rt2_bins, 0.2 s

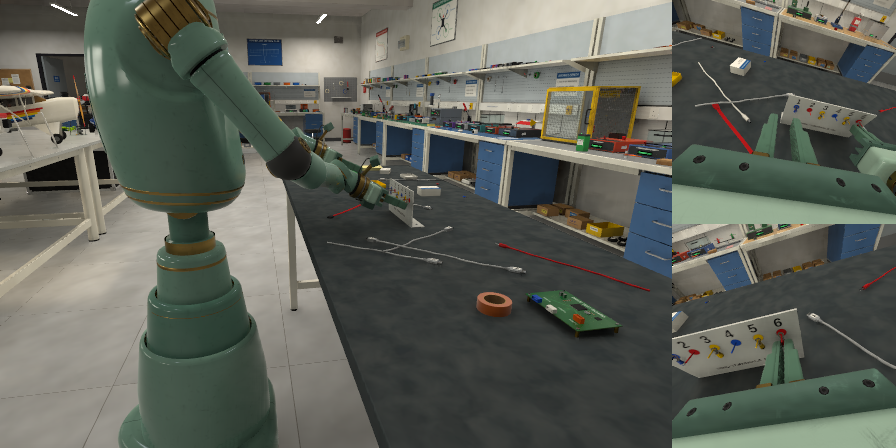R 580 -1 64, 91 -1 -41, -2 -100 -1, 4. L 497 192 138, 91 -1 -41, -1 -100 1, 19. Base. Camera 164 -1099 354, 19 94 -29, 98 -20 0

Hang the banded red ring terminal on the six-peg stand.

0 129 128 128 128 128 128 211 128 128 128 128 128 128 211 128 128 128
